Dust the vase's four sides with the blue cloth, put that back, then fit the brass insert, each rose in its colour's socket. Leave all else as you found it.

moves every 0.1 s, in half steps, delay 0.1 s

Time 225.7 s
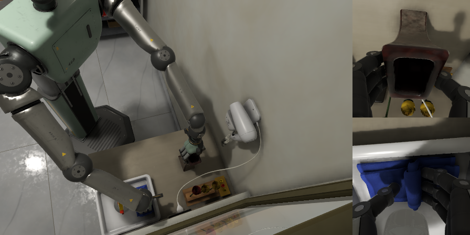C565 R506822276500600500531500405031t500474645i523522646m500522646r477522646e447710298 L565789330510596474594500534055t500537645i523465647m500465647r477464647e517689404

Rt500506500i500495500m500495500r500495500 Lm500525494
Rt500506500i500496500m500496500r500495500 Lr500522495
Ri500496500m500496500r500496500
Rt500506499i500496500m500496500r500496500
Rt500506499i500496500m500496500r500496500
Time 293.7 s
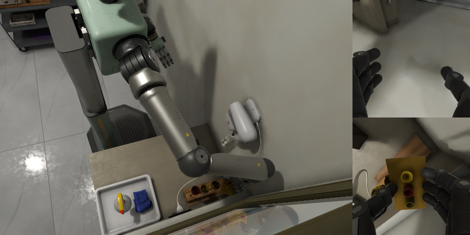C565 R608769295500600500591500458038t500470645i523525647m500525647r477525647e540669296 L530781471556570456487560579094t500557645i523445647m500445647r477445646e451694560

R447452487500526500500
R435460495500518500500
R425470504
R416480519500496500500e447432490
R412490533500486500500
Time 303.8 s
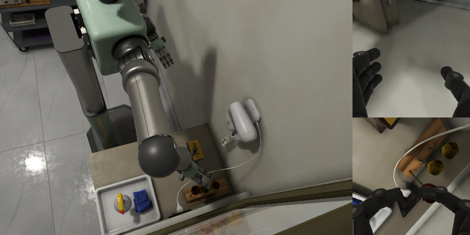C565 R559771303534593485585463462023t500478629i523603629m500518631r477603629e512634290 L530781471555570455487560579094t500557645i523445647m500445647r477445646e452694560

R515498514t500502499m500498499 B498501492
R518498514500496500500t500501501m500503502r500502499 B498501491
R519498515500496500500r500501500 B497501489
R523498517500496500500t500501500i500502498m500502501 B497501488
R525500518500494500500i500502498r500499501 B497501487
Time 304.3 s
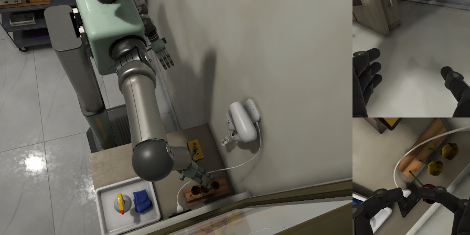C565 R559771303534593485585463462020t500480629i523601631m500517630r477603628e508636288 L530781468554570453490560579094t500557645i523445647m500445647r477445646e455694560

R526498522500494500500 B497501486
R529498522500494500500 B497502484
R532498524500494500500r500501499 B497502483
R534498528501492499500i500503497 B496502482
R537498528500492497500 B496502482
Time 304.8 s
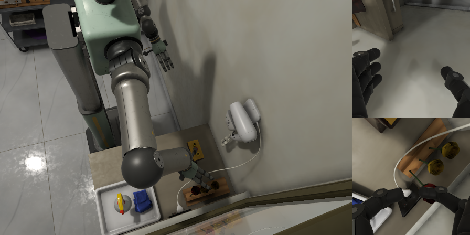C565 R559771302533593485585464462021t500480629i523601631m500518631r477601631e502640284 L531781464551570451494560580094t500557645i523445647m500445647r477445646e462694560

R536500529500492500500 B496502481
R538498529500492500500 B496502480
R540498530500492500500 B495502479
R542498531500492500500 B495503478
R544498531500492500500 B495503478
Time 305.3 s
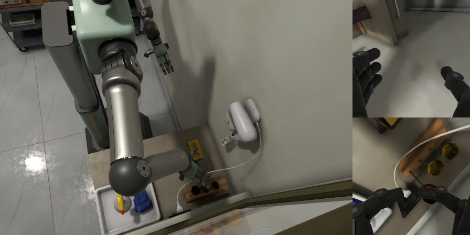C565 R559771303534593486585463462020t500480629i523601631m500518631r477601631e494647281 L532781459547570447500560580094t500557645i523445647m500445647r477445646e470694559

R545498533500492500500 B495502478
R546498535500490500500 B495502477
R546500535500490500500 B495503476
R548500537500490500500 B495503475
R547498537498490499500 B495503475
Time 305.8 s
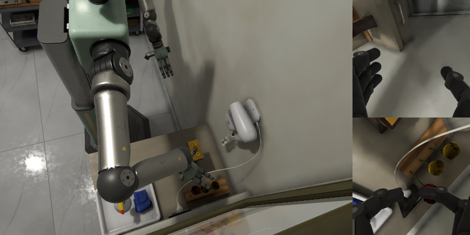C565 R559772303534593486585464462020t500480629i523601631m500518631r477601631e485659277 L532781451542570443508560579094t500557645i523445647m500445647r477445646e481694558

R548496536498490499500 B495503476
R548498536500490500500 B495503475
R548498536500492500500 B495502475
R549498535500490500500 B495502475
R548498536500490500500 B494503475
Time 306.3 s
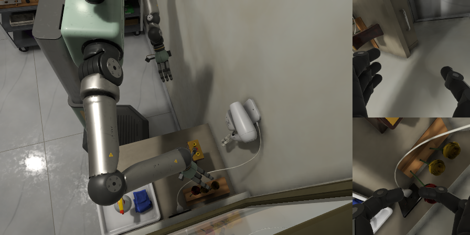C565 R559771303533593485585463462020t500480629i523601631m500518631r477601631e478670277 L532781444536570439516560578094t500557645i523445647m500445647r477445646e491694555

R549498535501490498500 B494503476
R546498537501490498500 B495503476
R547498536498492499500 B495503476
R548500535498492499500e548528516 B495503476
R546498534500490500500e544524515 B495502477
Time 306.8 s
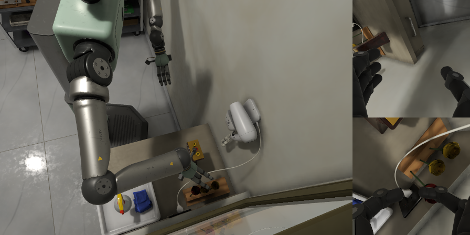C565 R559771302534593485585463461020t500480629i523601631m500518631r477601631e473679278 L531781438531570436522560577094t500557645i523445647m500445647r477445646e498694552

R545496532500490500500 B495502477
R541500532500492500500 B495502478
R539498532500492500500 B496502479
R540498531500492500500 B496502480
R539498528500492500500 B496502481
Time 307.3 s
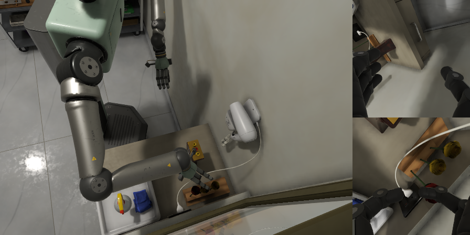C565 R558771302534593485585463462020t500480629i523601631m500518631r477601631e469685281 L529781432526570434528560575094t500557645i523445647m500445647r477445646e506694548

R536498526500492500500 B496502482
R535496528501492498500 B496502482
R532498526501494498500 B496502483
R529498523500494500500 B497502484
R528498520498494499500 B497502485
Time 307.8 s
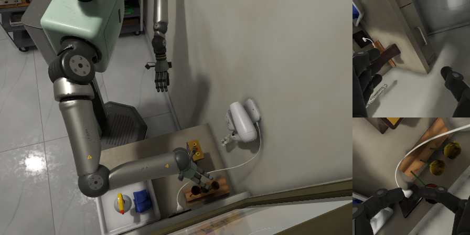C565 R558771302534593486585463462020t500480629i523601631m500518631r477601631e467690284 L528781427521570432534560572094t500557645i523445647m500445647r477445646e513694545

R526498519498496500500 B497502486
R522500518500496500500 B497501488
R521498517500496500500 B498501489
R519498515500496500500 B498501490
R515498514500496500500 B498501492
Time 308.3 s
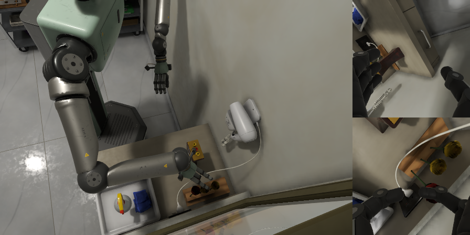C565 R558771302534593485585463461020t500480629i523601631m500518631r477601631e465692287 L526781423517570431537560570094t500557645i523445647m500445647r477445646e518694541

R512498511 B498501493
R508498510500498498500 B499501494
R507498507 B499500495
R505498505500498500500 B499500497
hold
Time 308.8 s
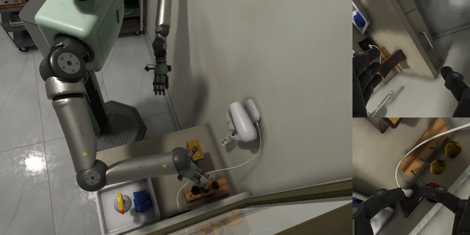C565 R558771302534593485584463461020t500480629i523601631m500518631r477601631e464693288 L526781422516570430539560570094t500557645i523445647m500445647r477445646e520694540

R500498502
hold
hold
hold
E505500
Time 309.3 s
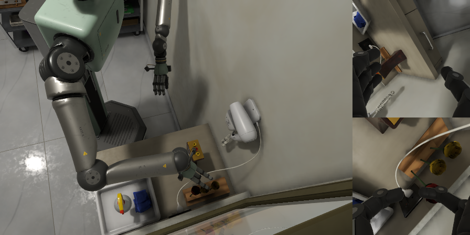C565 R558771302534593485585463461020t500480629i523601631m500518631r477601631e464693289 L526781422516570430539560570094t500557645i523445647m500445647r477445646e520694540

E526497
E558494
E589490
E605488
E601488
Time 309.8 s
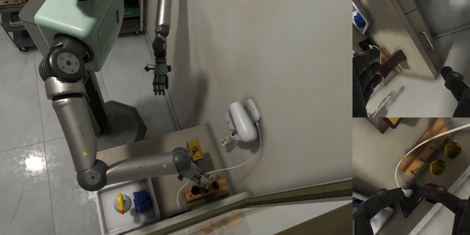C565 R558771302534593485585463461020t500480629i523601631m500518631r477601631e464693288 L526781422516570430539560570094t500557645i523445647m500445647r477445646e520694540

E577491
hold
hold
hold
hold
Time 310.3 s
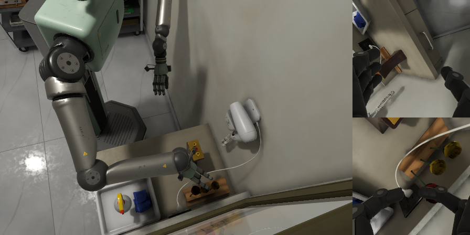C565 R558771302534593485585463461020t500480629i523601631m500518631r477601631e464693288 L526781422516570430539560570094t500557645i523445647m500445647r477445646e520694540

hold
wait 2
R497498500501508493500
R496500499505518486500
R493502499508530477500
R491502497509538470500
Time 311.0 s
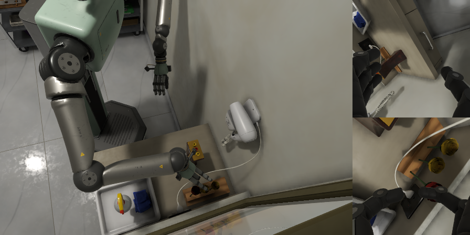C565 R558772302539591484578459453020t500480629i523601631m500518631r477601631e461694288 L526781422516570430539560569094t500557645i523445647m500445647r477445646e520694540

R491504497511542466500
R493504499512542464500
R494504500511542466500
R493504499511542466500
R494504500512542464500
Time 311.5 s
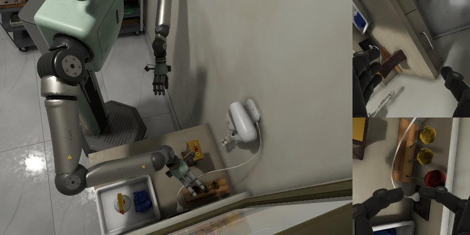C565 R557773301559577473533447422020t500480629i523601631m500518631r477601631e446697286 L526781422516570430539560570094t500557645i523445647m500445647r477445646e520694540

R496504499512542464500e479516505
R497506497511542466500
R500506497511542466500
R501508496512540464500
R503512491512540462500
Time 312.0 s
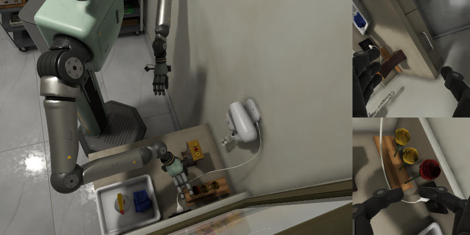C565 R557775300566562458488454412020t500480629i523601631m500518631r477601631e443702288 L526781422516570430539560570094t500557645i523445647m500445647r477445646e520694540

R507518481515534459500
R511524474516530454500e519540529
R516528469518528453500
R518530470516526454500
R512526476514520463500
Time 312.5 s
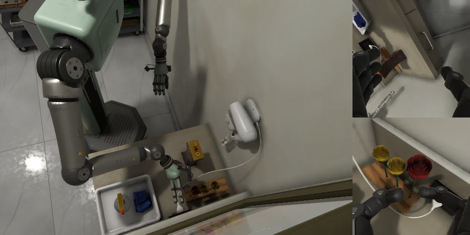C565 R560781293572543446449481416020t500480629i523601631m500518631r477601631e446713295 L526781422516570430539560570094t500557645i523445647m500445647r477445646e520694540

R511516483509514473500
R506506491505508486500
R500500497
hold
hold
hold
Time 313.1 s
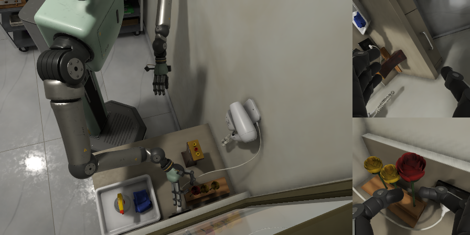C565 R562784290574535442440496420020t500480629i523601631m500518631r477601631e449721301 L526781422516570430539560569094t500557645i523445647m500445647r477445646e520694540

hold
R506502491
R512508484501500499500
R515510481
R515508484
R515506484
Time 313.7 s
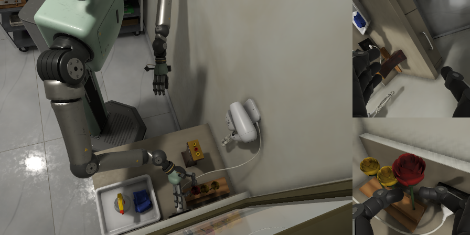C565 R565786287574535443440496420020t500480629i523601631m500518631r477601631e450721302 L526781422516570430539560570094t500557645i523445647m500445647r477445646e520694540

R514506488
Re513498501
R500500500
hold
hold
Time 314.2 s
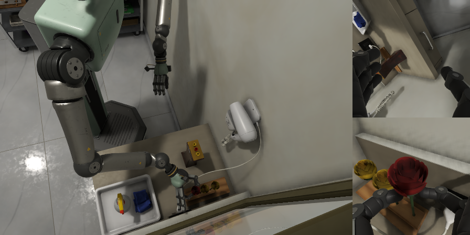C565 R568787285574535443440497420020t500480629i523601631m500518631r477601631e452721303 L526781422516570430539560570094t500557645i523445647m500445647r477445646e520694540

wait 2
Rt500503500i500502498m500497500
Rt500505500m500495500
hold
Rt500504500m500495500
Rt500503500m500495500
Rt500503500m500495500
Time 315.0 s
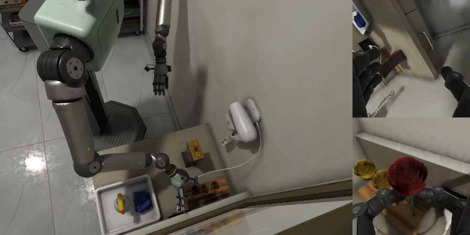C565 R568787284574535443440497420011t500484629i523600632m500513631r477601631e452721303 L526781422516570430539560570094t500557645i523445647m500445647r477445646e520694540

Rt500503500m500495500
Rt500504500m500495500
Rt500504500m500495500
Rt500500499m500499499
Rt500501498i500502498m500497497r500501499
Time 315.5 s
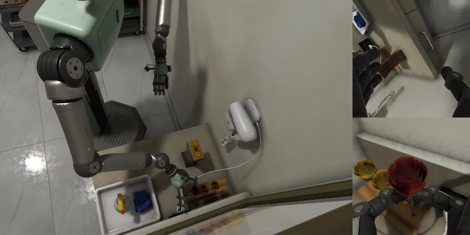C565 R568787284574535443440497420002t500488630i523600632m500507631r477601631e452721303 L526781422516570430539560570094t500557645i523445647m500445647r477445646e520694540

Rt500503497i500499501m500494495r500498502
Rt500504497i500495504m500492495r500494505
Ri500493505m500493496r500492506
R499486501t500505498i500493505r500492506
R497466503i500493505r500493505
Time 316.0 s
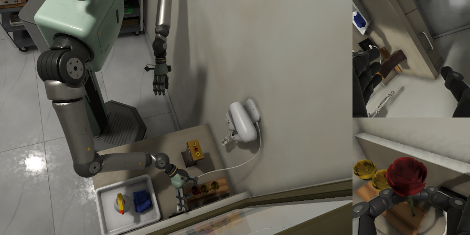C565 R568788284574535443440496420000t500488628i523595635m500506629r477596635e452721303 L526781422516570430539560570094t500557645i523445647m500445647r477445646e520694540

R496448504i500493504r500493504
R496442507i500493504m500493497r500494504
R497436517501496499500i500495503r500495503e491474475
R501430531500492500500i500494503r500494503e488468472
R502426544501488501500m500492496r500496502e490468473
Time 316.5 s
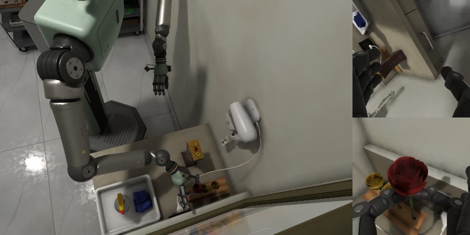C565 R567775287575535444441497420000t500489628i523585642m500506630r477587641e449716298 L526781422516570430539560569094t500557645i523445647m500445647r477445646e520694540

R502420555501486501500e488468475
R502416561501484501500i500496502r500497501e490468476
R502416564501482501500e491468480
R500418566500482503500e493470482
R497422569501482504500r500497501e494472483
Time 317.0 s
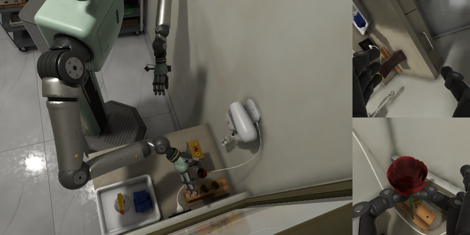C565 R568751303582537456454497412000t500489629i523579645m500506630r477580644e445705290 L526781422516570430539560570094t500557645i523445647m500445647r477445646e520694540

R490432574503484503500e497480489
R482444577501486501500e503492497
R476456580501488501500e509504503
R472464581501490501500e516514510
R482472577500492500500e529522516
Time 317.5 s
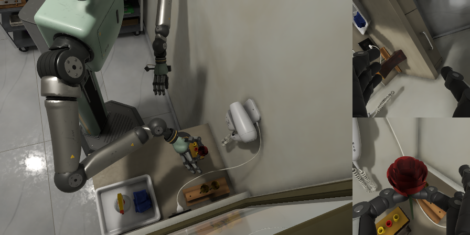C565 R565737322585540467465497406000t500489629i523578645m500506630r477578645e445703288 L526781422516570430539560569094t500557645i523445647m500445647r477445646e520694540

R503480569500492500500e543530525
R526490553e547530526
R542500535
R537512516
R517522505
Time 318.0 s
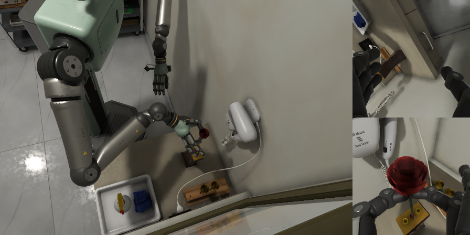C565 R568733338587540471470497405000t500489629i523578645m500506630r477578645e456710294 L526781422516570430539560569094t500557645i523445647m500445647r477445646e520694540

R501522501
hold
hold
hold
hold
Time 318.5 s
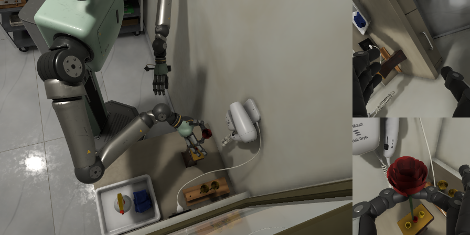C565 R570737338587540471470497405000t500489629i523578645m500506630r477578645e457712296 L526781422516570430539560570094t500557645i523445647m500445647r477445646e520694540

R499506499497500500500
R499514496494500500500
R497518497
R497518500e503502503
R497520500e503502503
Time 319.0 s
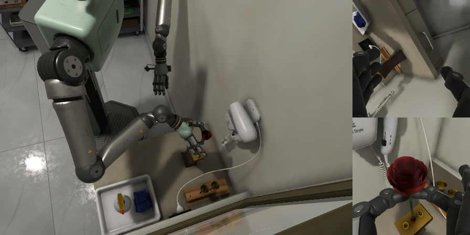C565 R570740338587540470470495405000t500489629i523578645m500506630r477578645e457713297 L526781422516570430539560569094t500557645i523445647m500445647r477445646e520694540

R497520500e501504504
R496524501
R497524500
R497524500
R497522500
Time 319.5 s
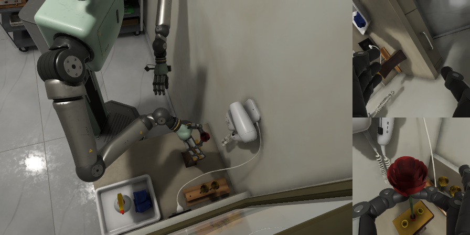C565 R571747338587540470470495405000t500489629i523578645m500506630r477578645e457714298 L526781422516570430539560569094t500557645i523445647m500445647r477445646e520694540

R496512499
R497502500
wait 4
R497498500
hold
hold
R497498500t500502499m500496498
Rt500501500m500499500
Rt500499500m500501500
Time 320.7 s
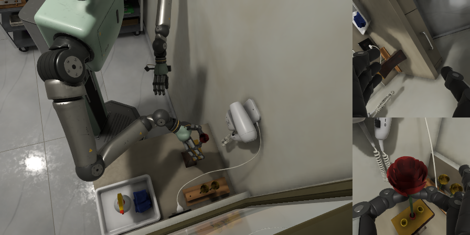C565 R570749337587540470470495405000t500489629i523578645m500506630r477578645e456715299 L526781422516570430539560569094t500557645i523445647m500445647r477445646e520694540

hold
Rt500499499m500501499
Rt500498499m500501499
Rt500494499i500502499m500505499r500502499
Rt500492500i500513493m500510500r500512494
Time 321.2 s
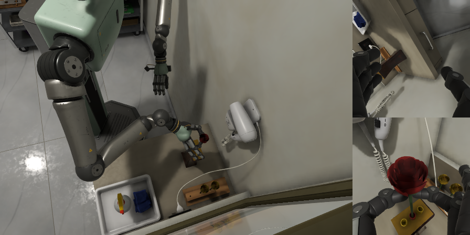C565 R570749337587540470470495405004t500487629i523578645m500508630r477578645e456715299 L526781422516570430539560569094t500557645i523445647m500445647r477445646e520694540

Rt500494500i500515491m500508500r500514492
Rt500498501i500514492r500517490
Ri500512491r500515490
Ri500510492r500511492
R487492504t500501500i500505496r500506495
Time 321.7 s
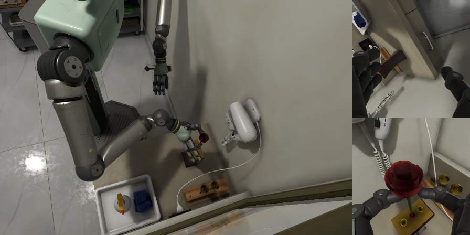C565 R570749337587540470470495405018t500481629i523596635m500516630r477596635e456715299 L526781422516570430539560569094t500557645i523445647m500445647r477445646e520694540

R468484510i500507494
R452480515e494500497
R445478514i500503497r500501499e494502500
R449492495500504500500i500501499e487502499
R461520462500512500500e477500495
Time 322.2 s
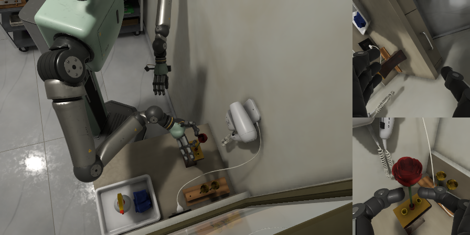C565 R562745340587540471470495405017t500482629i523602629m500517630r477602630e454715298 L526781422516570430539560569094t500557645i523445647m500445647r477445646e520694540

R472544434501516501500e471490486
R482552421501516501500e470484482
R486558417501516501500e473484485
R487558418500516500500e477488489
R486558417500516500500e481490490
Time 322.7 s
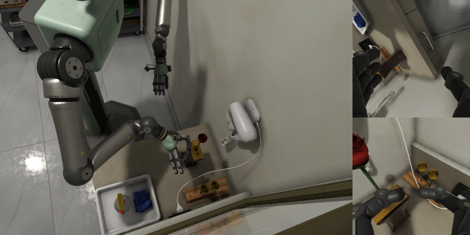C565 R555756323582541460458495409017t500482629i523603629m500517630r477602629e447712294 L526781422516570430539560570094t500557645i523445647m500445647r477445646e520694540

R486558417501518501500e484492493
R492558420501518501500e490498499
R494562422501518501500e499506504
R503562431501516501500
R515556445501514501500
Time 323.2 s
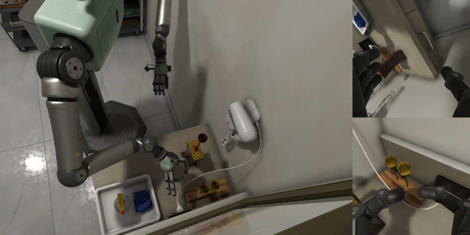C565 R553773300574542447444496417017t500482629i523603629m500517630r477602629e444711293 L526781422516570430539560570094t500557645i523445647m500445647r477445646e520694540

R525554460501512501500
R533552474501510501500
R542550482501510501500e535546545
R546548486501510501500e535554559
R542546491501508501500e536550560
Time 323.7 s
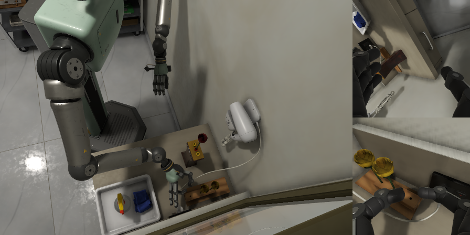C565 R561788289568543440435496424017t500482629i523603629m500517630r477602629e450720301 L526781422516570430539560570094t500557645i523445647m500445647r477445646e520694540

R537538494500506500500e538538553
R527526495500504500500e530526541
hold
hold
hold
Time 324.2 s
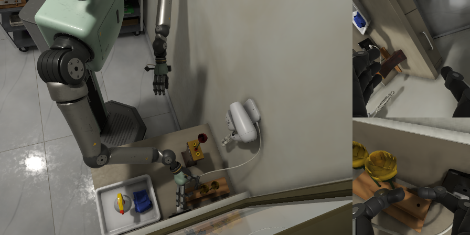C565 R570798287564544437431496428017t500482629i523603629m500517630r477602629e457729313 L526781422516570430539560569094t500557645i523445647m500445647r477445646e520694540

R497498500
R506500503
R520500505503500500500e513512521
R531500508506500503500e519514527
R531504511506500503500
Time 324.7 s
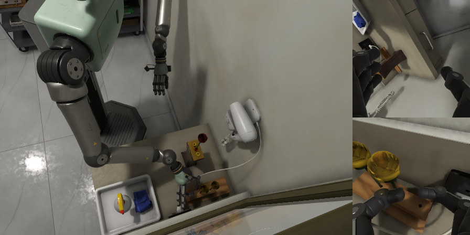C565 R572797287564544437431497427017t500482629i523603629m500517630r477602629e458730315 L526781422516570430539560570094t500557645i523445647m500445647r477445646e520694540

R531502508
R526500502500500497500
R520502497497498494500
R514502494496498493500
R508500494494498494500
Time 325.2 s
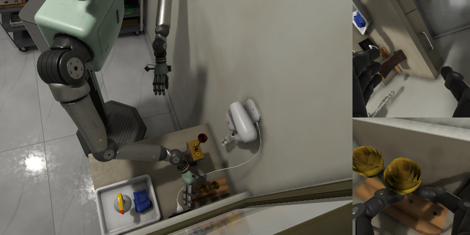C565 R580799288565545438432498427017t500482629i523603629m500517630r477602629e464731320 L526781422516570430539560569094t500557645i523445647m500445647r477445646e520694540

R503498497
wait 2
R497498500
Rt500503500m500497500
Rt500505500m500495500
hold
